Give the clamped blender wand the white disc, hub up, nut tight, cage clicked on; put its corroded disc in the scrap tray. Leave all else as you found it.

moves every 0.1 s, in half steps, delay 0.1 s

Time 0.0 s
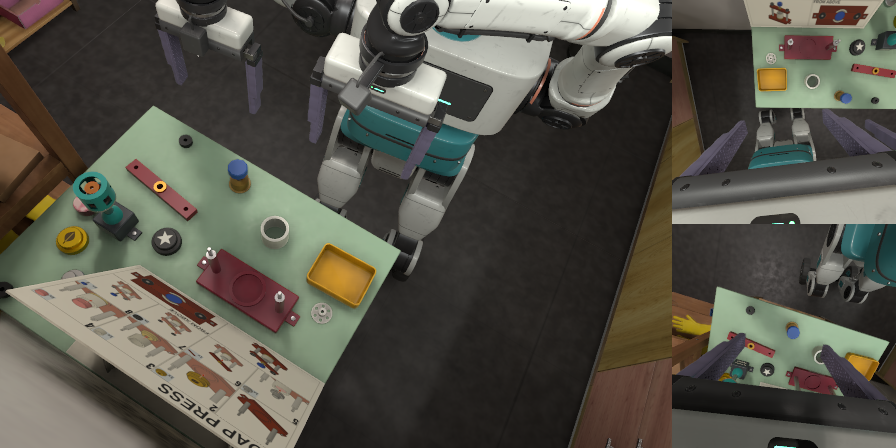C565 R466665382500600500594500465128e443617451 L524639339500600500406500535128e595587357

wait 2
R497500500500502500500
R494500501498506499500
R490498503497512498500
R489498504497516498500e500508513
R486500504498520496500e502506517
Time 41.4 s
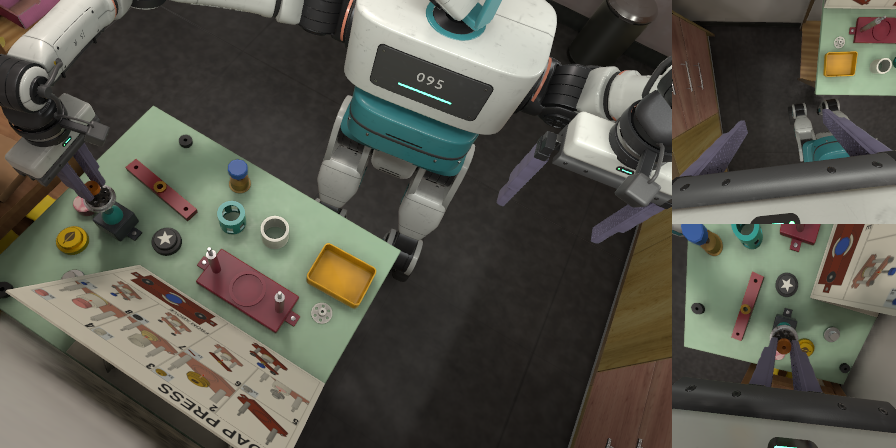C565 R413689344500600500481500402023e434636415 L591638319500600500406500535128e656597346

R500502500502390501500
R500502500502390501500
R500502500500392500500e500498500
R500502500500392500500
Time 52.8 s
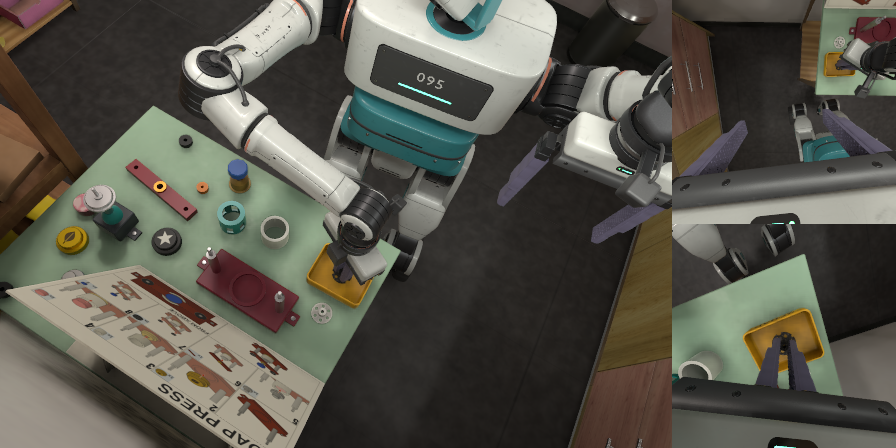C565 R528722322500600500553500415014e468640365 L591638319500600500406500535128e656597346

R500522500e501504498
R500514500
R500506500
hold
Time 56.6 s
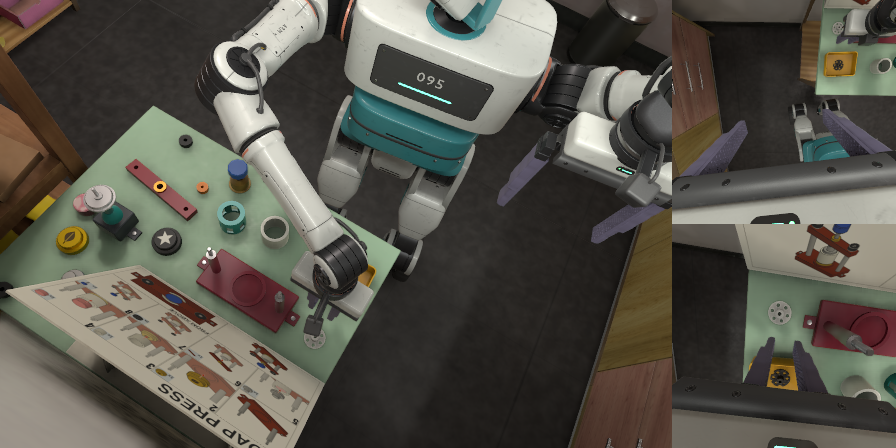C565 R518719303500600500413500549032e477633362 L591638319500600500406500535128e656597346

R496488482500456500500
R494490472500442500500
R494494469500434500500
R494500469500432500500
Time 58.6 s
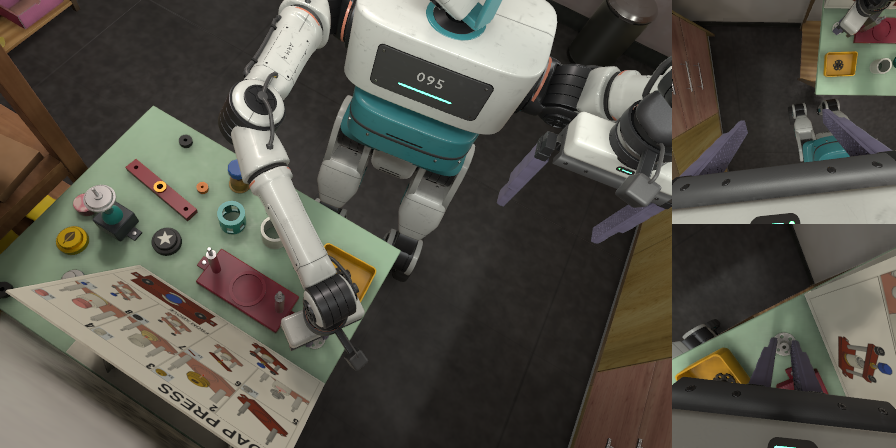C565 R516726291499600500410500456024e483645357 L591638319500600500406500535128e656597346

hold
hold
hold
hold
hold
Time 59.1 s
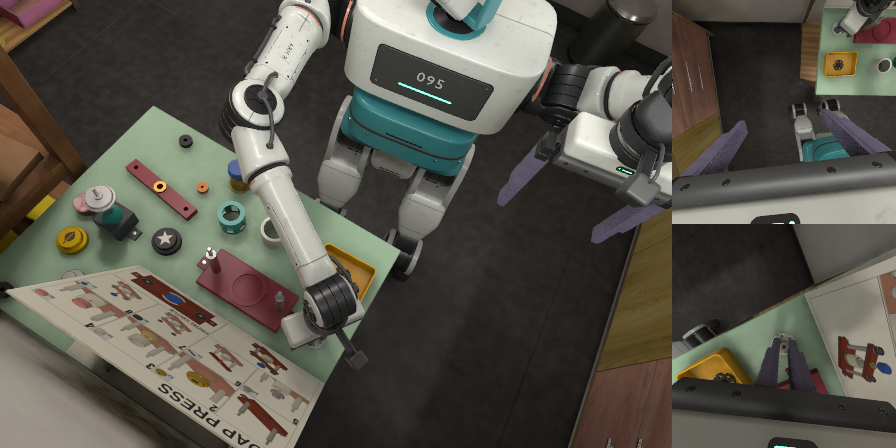C565 R516726291499600500410500456014e483645357 L591638319500600500406500535128e656597346

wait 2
R500488500
R496476499
R478464495
R459458491
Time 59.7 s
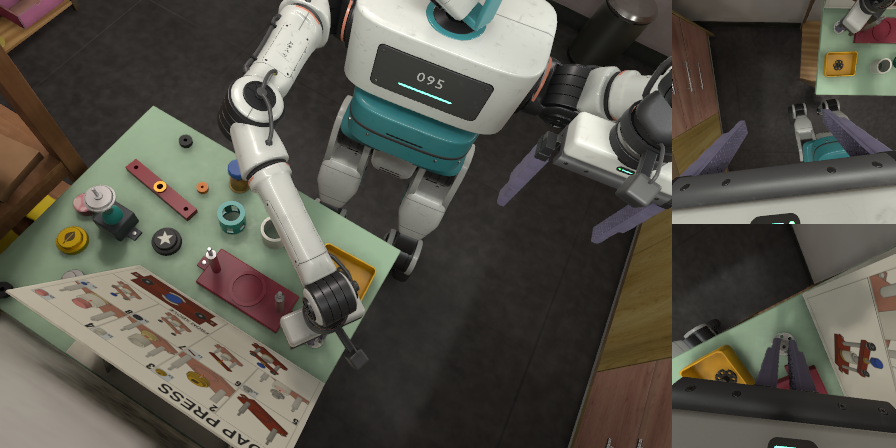C565 R515722291499600500410500456014e483643357 L591638319500600500406500535128e656597346

R433454488
R415452489
R407452493
R403454497500500500500
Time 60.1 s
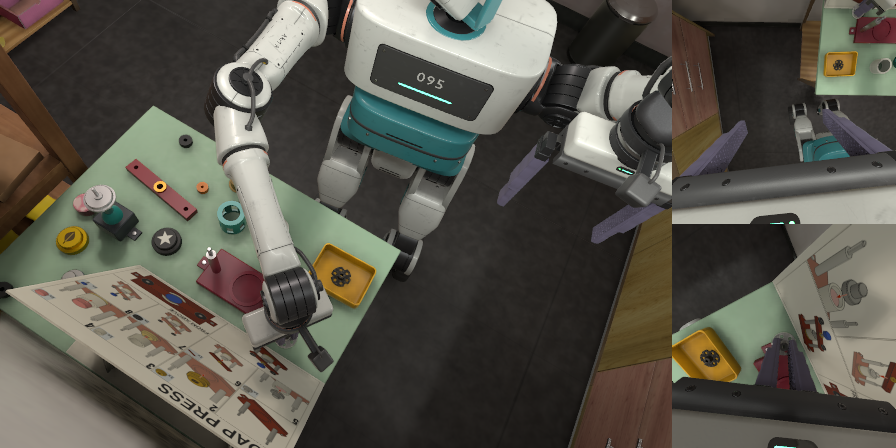C565 R496711288500600500410500456014e477639360 L591638319500600500406500535128e656597346

R402456504
R403456510
R404456516
R404458521
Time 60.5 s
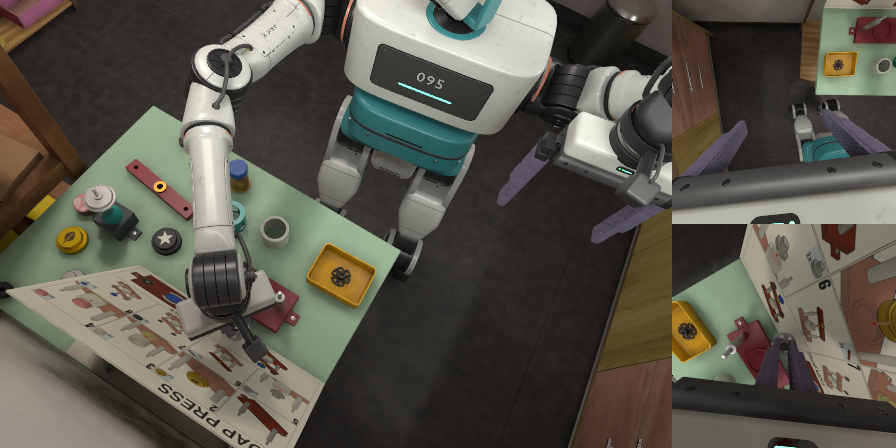C565 R475701290500600500410500456014e469636365 L591638319500600500406500535128e656597346

R404460528
R406462535
R409462541
R413462546e462478542
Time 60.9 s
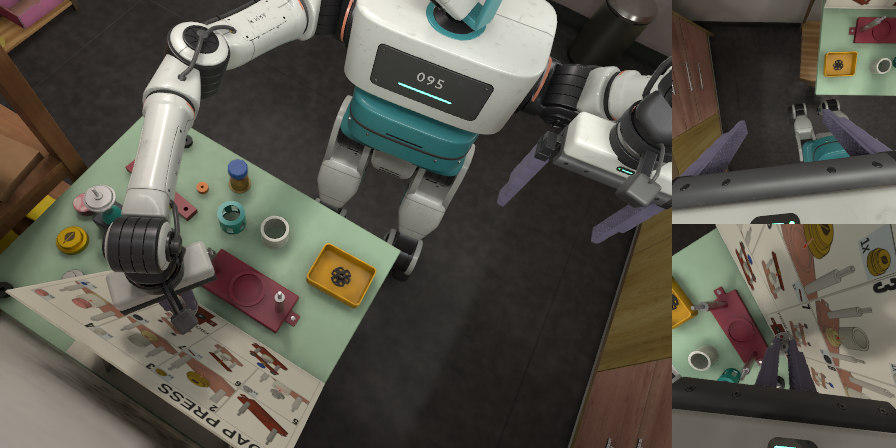C565 R454692298500600500410500456014e460633372 L591638319500600500406500535128e656597346

R417466554
R417468560
R421470565
R426472571
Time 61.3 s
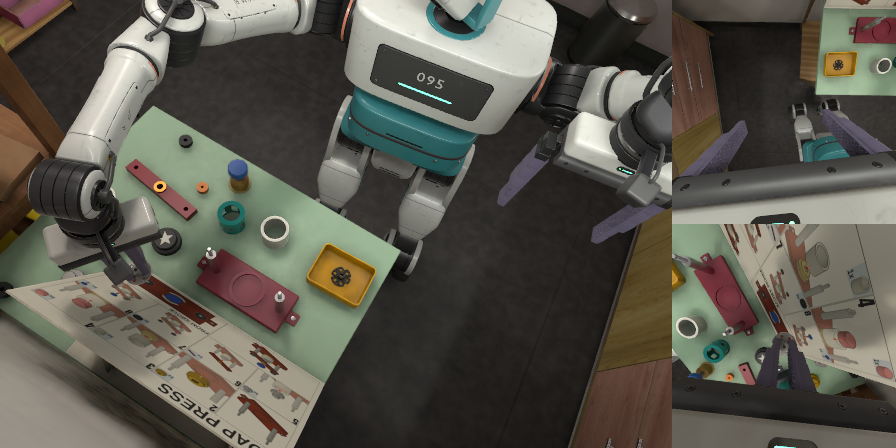C565 R436685311500600500410500456014e451629384 L591638319500600500406500535128e656597346

R429474577
R434478580
R440486585
R445494589
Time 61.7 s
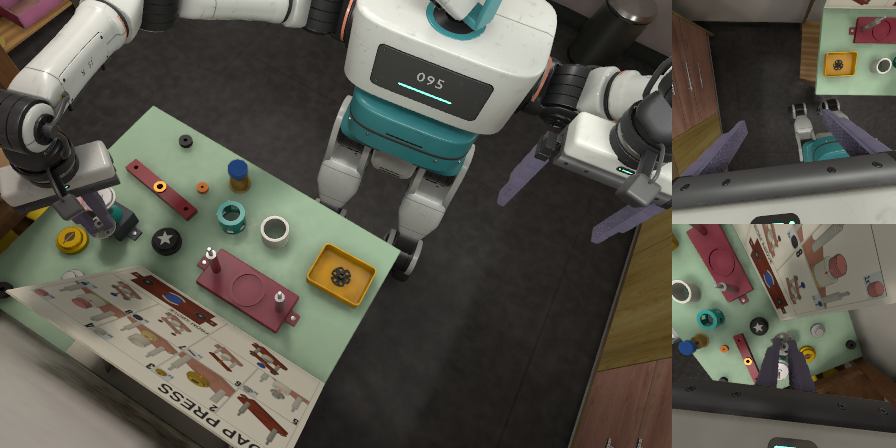C565 R421680329500600500410500456014e441628400 L591638319500600500406500535128e656597346

R454506584
R467520574
R481528546e484512546
R494528518e494506521
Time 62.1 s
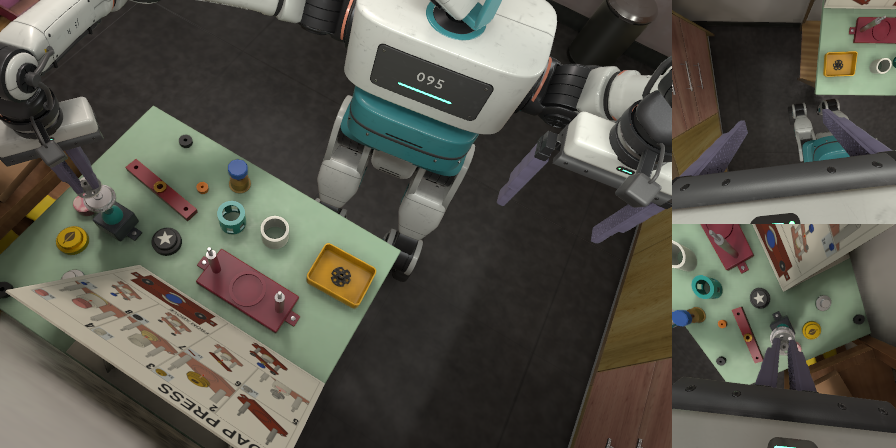C565 R413684344500600500410500456014e435631415 L591638319500600500406500535128e656597346

R500516503
R500506500
hold
hold
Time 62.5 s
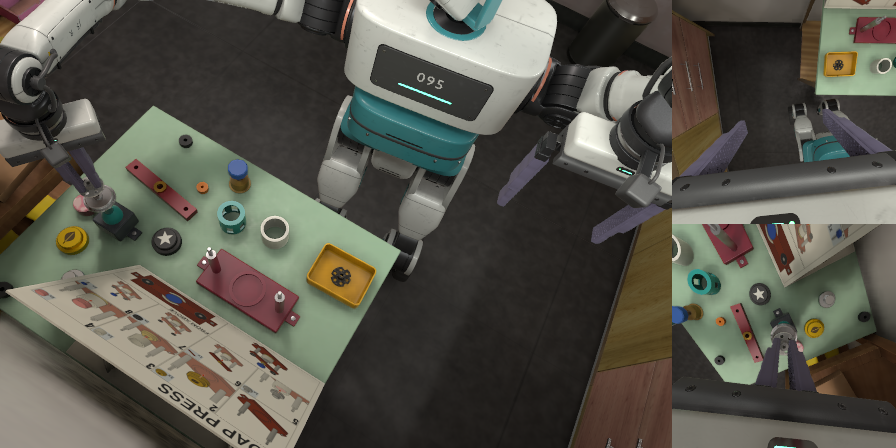C565 R413686345500600500410500456014e435631415 L591638319500600500406500535128e656597346

hold
R500504500
R500508500
R500512500
R500512500
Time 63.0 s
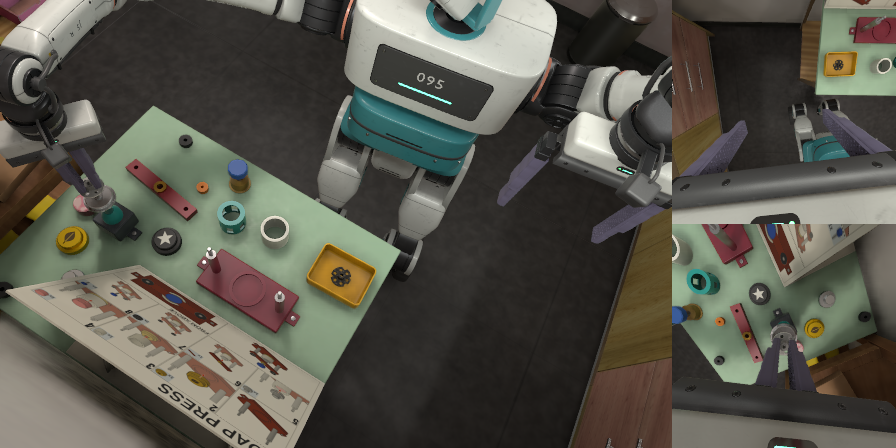C565 R413687345500600500410500456014e435632415 L591638319500600500406500535128e656597346

R500510500
R500510500
R500512500
R500512500
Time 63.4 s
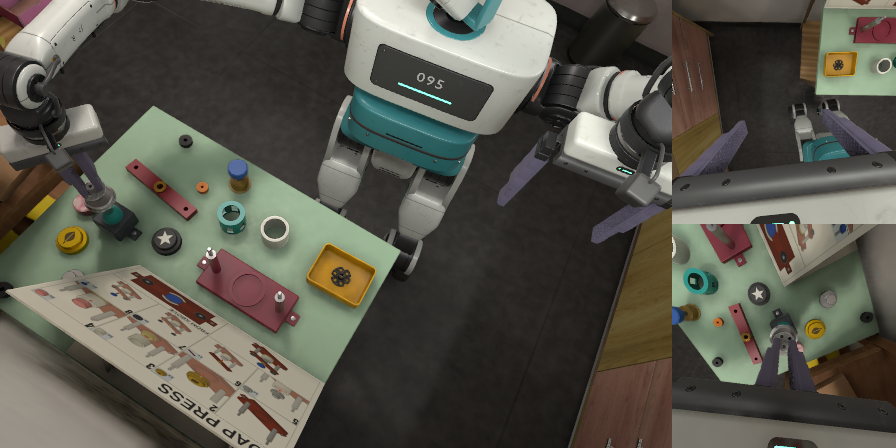C565 R413689345500600500410500456014e435633416 L591638319500600500406500535128e656597346

R500512500
R500512500
R500512500
R500510500
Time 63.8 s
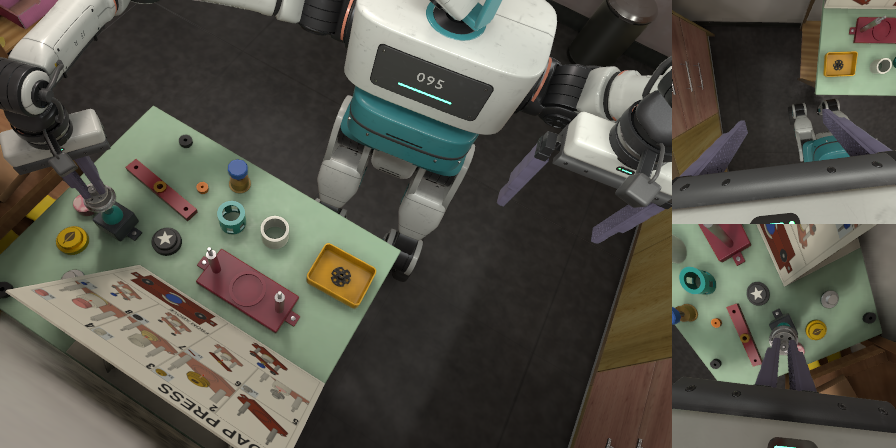C565 R413692345500600500410500456014e434634416 L591638319500600500406500535128e656597346

R500510500
R500508500
hold
hold
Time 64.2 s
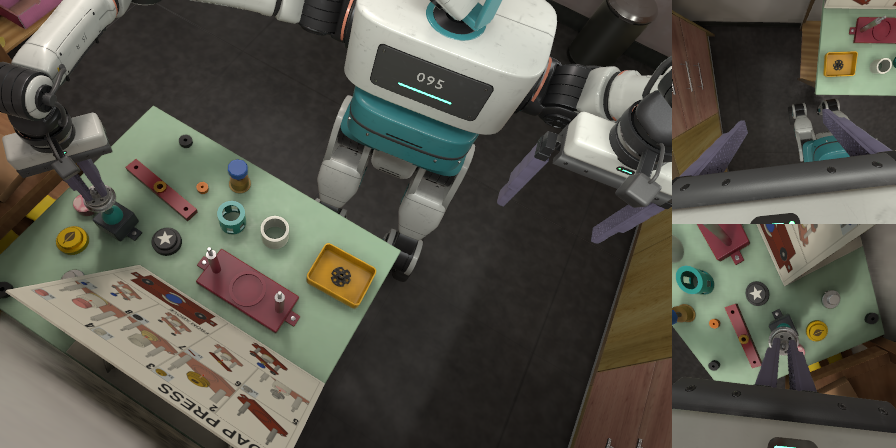C565 R413694345500600500410500456014e434634416 L591638319500600500406500535128e656597346

R500502500500500500511
hold
hold
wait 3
R500496500500500500504
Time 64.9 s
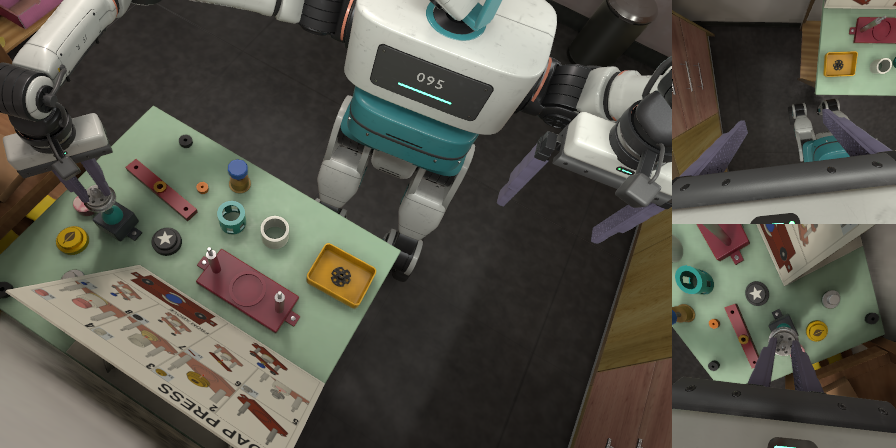C565 R413694345500600500410500456025e434635416 L591638319500600500406500535128e656597346

R500486500
R503472500500500500503
R508456503500498500500
R519454512500494500503
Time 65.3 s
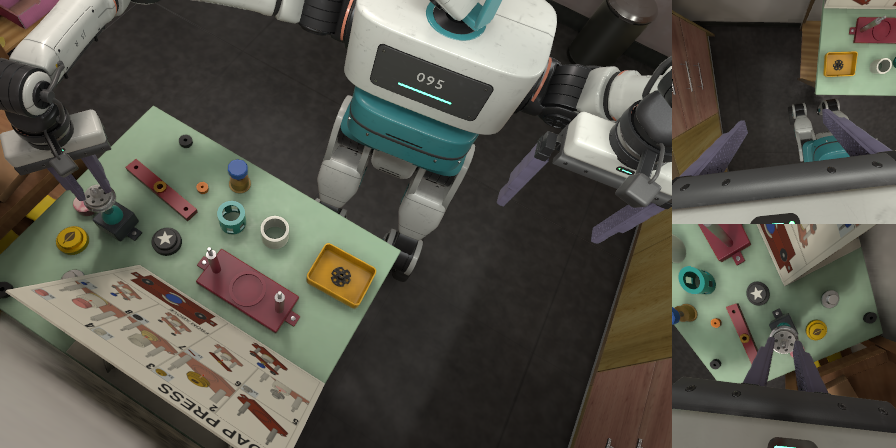C565 R413691345500600500410500456032e434634416 L591638319500600500406500535128e656597346

R543478526500488500500
R564508538500484500500
R575532547500480500500
R578546549501478498504
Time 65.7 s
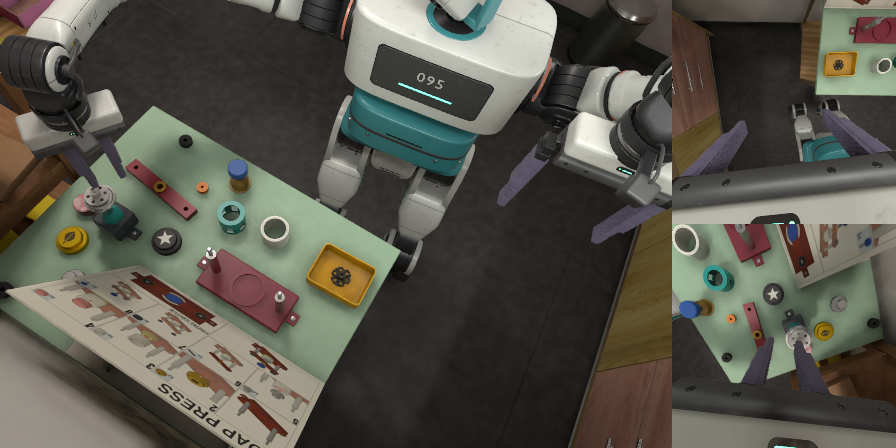C565 R424687351499600500415499447035e433635426 L591638319500600500406500535128e656597346

R577558548501476498500
R575566544501474498500
R569572542500474497500e499524537
R564574538500476497500
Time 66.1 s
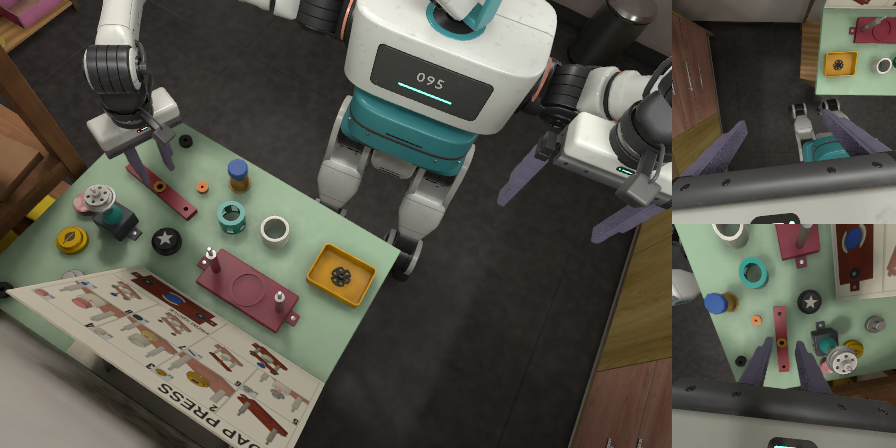C565 R441700361499600500426499432039e432642436 L591638319500600500406500535128e656597346

R555576533501480498500
R541572525501484498500
R524554514501490498500
R511536506500494497500
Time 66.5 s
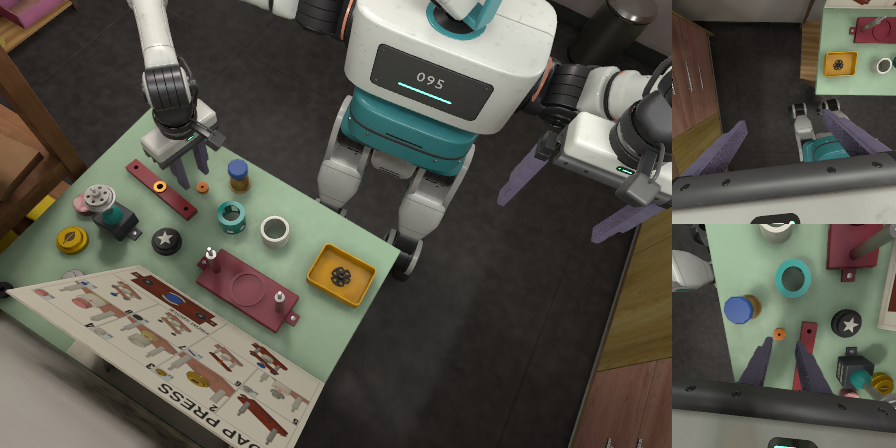C565 R452716367499600500437500422039e431646440 L591638319500600500406500535128e656597346

hold
R500504500
hold
hold
R500508500500500500495
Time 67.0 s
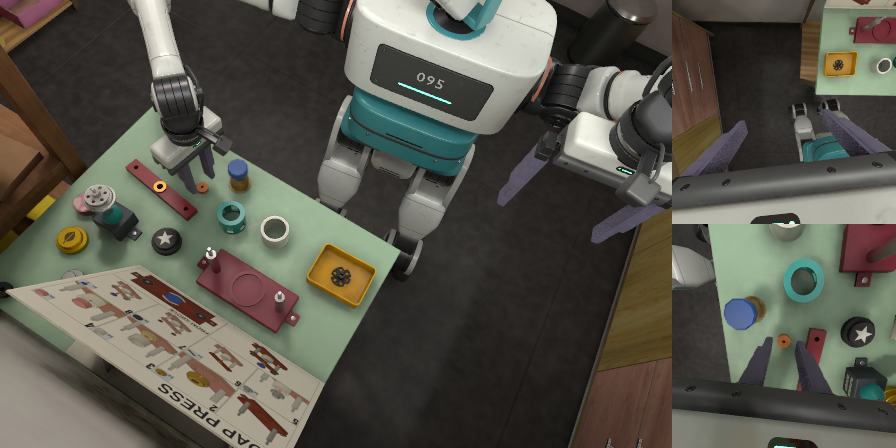C565 R452719368500600500438500421039e431647440 L591638319500600500406500535128e656597346

R500516500502500501494
R500524500
R500528500500500500500
R502524501
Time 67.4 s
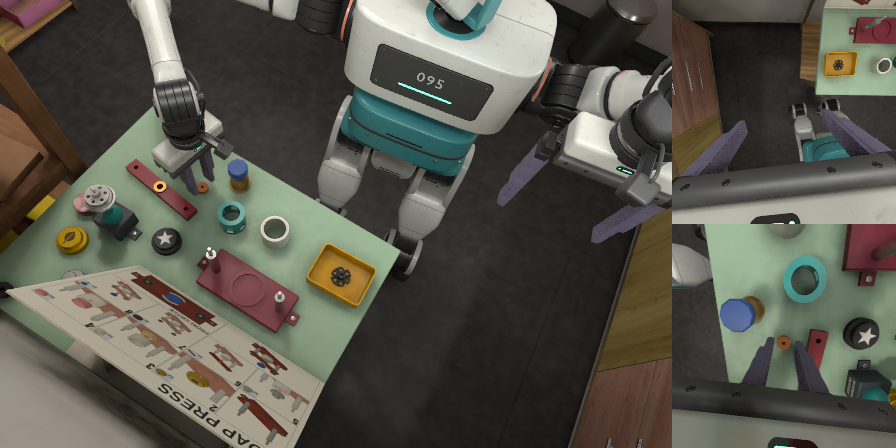C565 R452722368500600500438500421033e431647439 L591638319500600500406500535128e656597346

R500518500
hold
hold
R501500498
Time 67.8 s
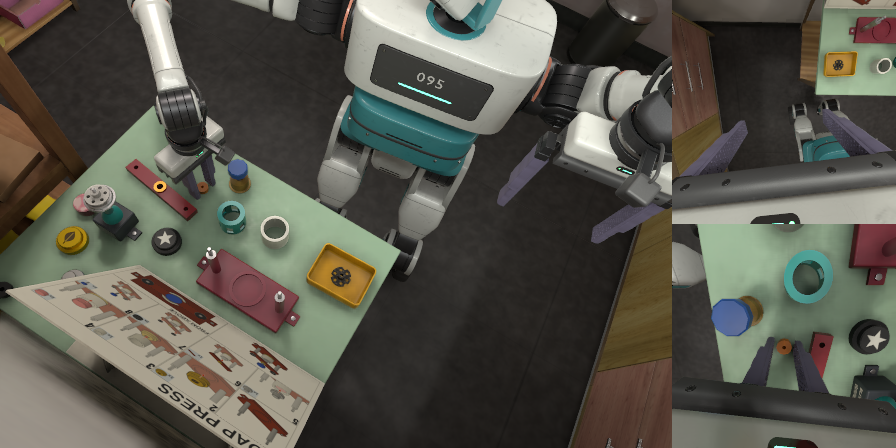C565 R452726368500600500438500421033e431648439 L591638319500600500406500535128e656597346

R500500500500500500467
R500500500
hold
hold
hold
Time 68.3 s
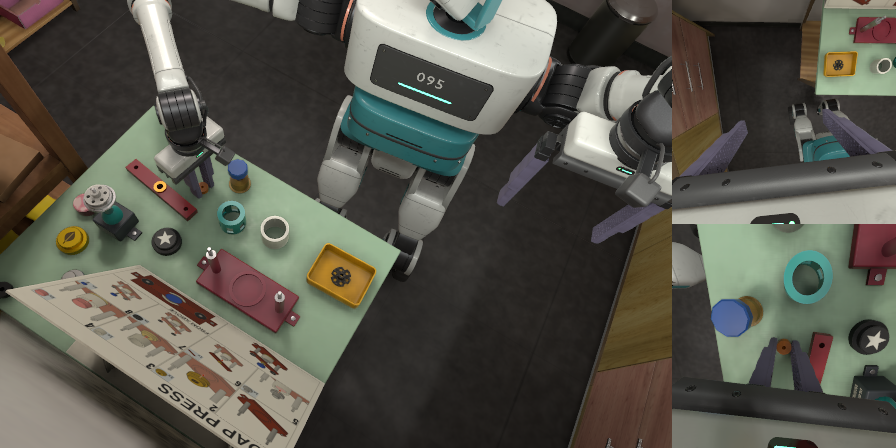C565 R452727368500600500438500421024e431648439 L591638319500600500406500535128e656597346

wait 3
R500488500
R498472499500496500500
R492450497500480500500
R483432489500464500500
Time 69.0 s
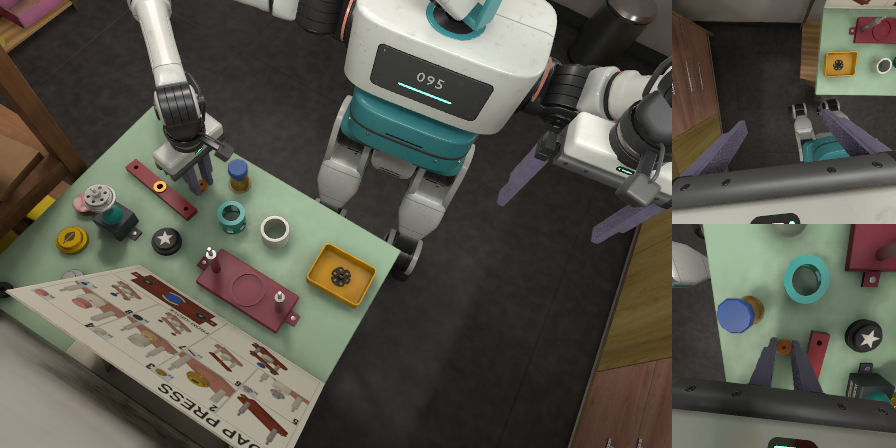C565 R452720367500600500444500417024e431647439 L591638319500600500406500535128e656597346

R471424482500448500500
R459424475500436500500e502472481
R451430472500430500500
R449436470502430501500
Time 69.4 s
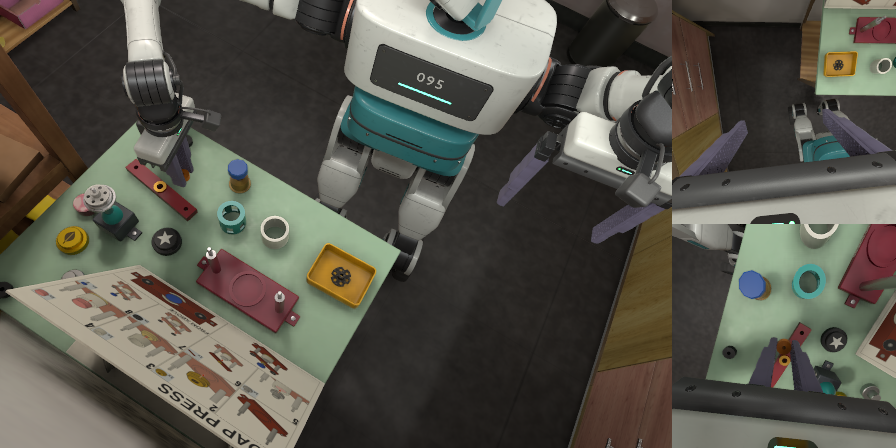C565 R443704362501600500486500401024e432642437 L591639319500600500406500535128e656597346

R448442469502430501500
R446446468499428502500
R445452467499428502500
R440454463500430503500
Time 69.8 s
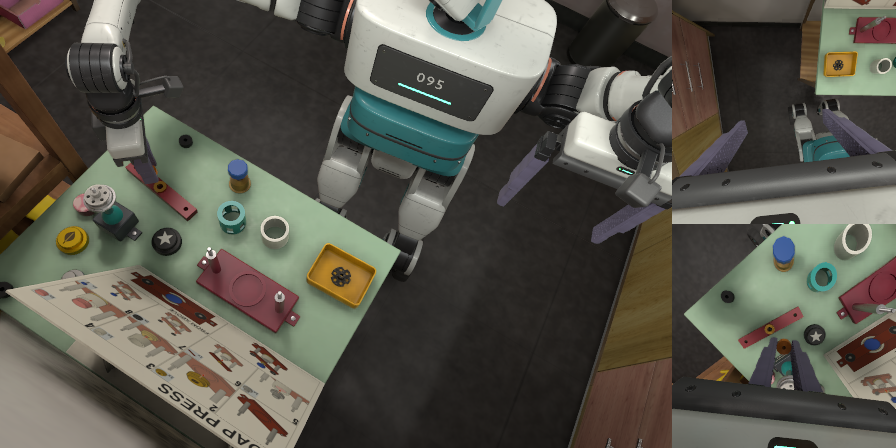C565 R432692355501600500539500408024e432638429 L591638319500600500406500535128e656597346

R433456460500432503500e510468452
R431460458499434502500
R437476463499446502500
R449498470500462503500
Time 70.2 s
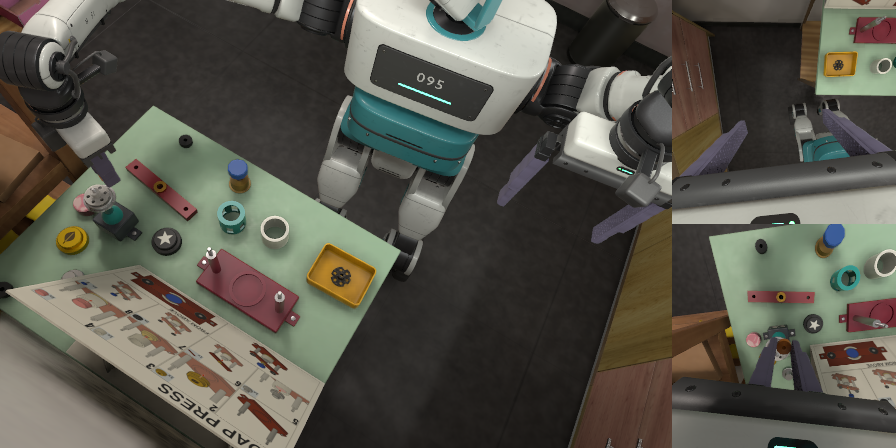C565 R417683347501600500577499436024e434632418 L591638319500600500406500535128e656597346

R469514481499476502500
R488520493499488502500
R496514499
hold
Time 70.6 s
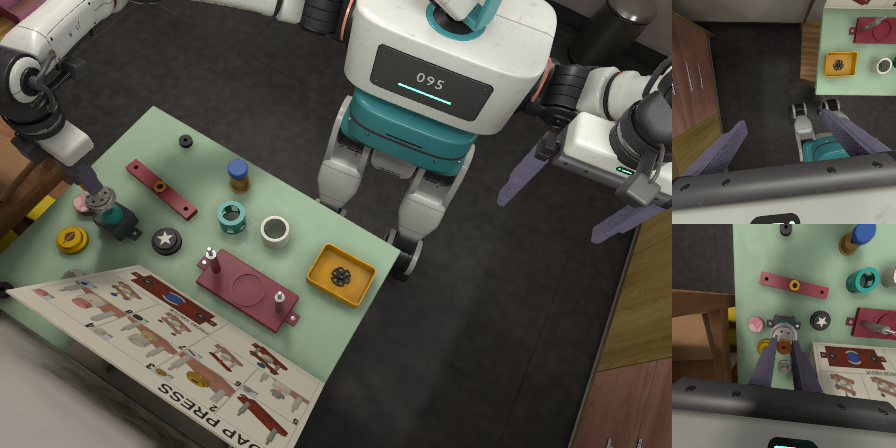C565 R413686344500600500583500445024e435633415 L591638319500600500406500535128e656597346

hold
hold
R500502500500490500500
R500506500500480500500
R500512500500482500500
